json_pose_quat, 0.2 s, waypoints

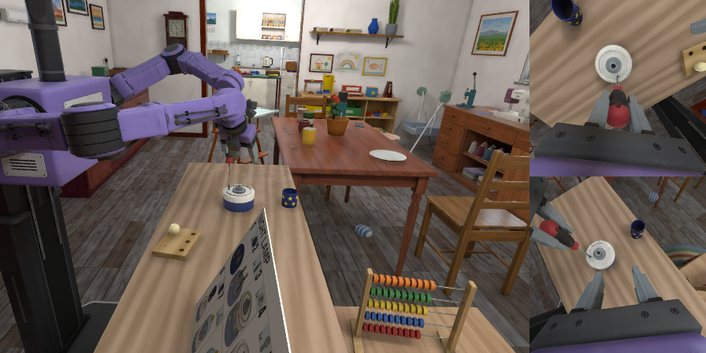R 580 23 1013, 19 53 -82, 94 -34 0, 50. L 515 162 994, 0 0 -100, -69 -73 0, 31. Base. Camera 643 -925 1328, 0 93 -37, 100 2 5
{"right": {"position": [0.580, 0.023, 1.013], "rotation": [0.171, -0.782, -0.548, -0.243], "gripper": 0.050}, "left": {"position": [0.515, 0.162, 0.994], "rotation": [0.000, 0.929, -0.371, -0.001], "gripper": 0.031}, "base": [0.000, 0.000, 0.000]}

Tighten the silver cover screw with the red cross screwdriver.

{"right": {"position": [0.580, 0.022, 1.013]}, "left": {"position": [0.515, 0.163, 0.994], "rotation": [0.001, 0.995, -0.100, -0.001], "gripper": 0.021}}
